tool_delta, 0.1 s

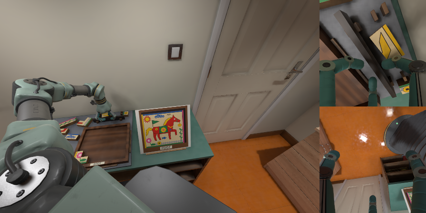R 453 321 -77, 0 100 0, -85 0 52, 142, tips 0 -82 147, 71 41 147, -71 41 147. L -358 612 547, 0 100 -1, -15 1 99, 40, tips 0 28 133, 24 -14 133, -24 -14 133. Base. Camera 1419, 0 68 74, 100 0 0

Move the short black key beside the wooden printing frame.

R500500500 L500500509500500500500t500500500i500500500m501500499 B500500500
